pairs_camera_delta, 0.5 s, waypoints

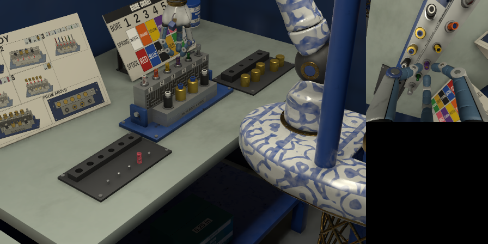R -17 -217 1815, 1 85 52, -79 -32 53, 22, tips 0 -19 147, 16 9 146, -16 9 147. Base. Camera 938, -1 -86 -52

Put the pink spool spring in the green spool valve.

position x=-26 y=+46 z=-77 rotation rx=-0.1 ry=+0.1 rz=+0.0 grip=+1 thumb thumb_x=+0 thumb_y=-1 thumb_z=+0 index index_x=+1 index_y=+0 index_z=+0 middle middle_x=+0 middle_y=+0 middle_z=+0 | base forward=+0 left=+0 turn_left=+0.0
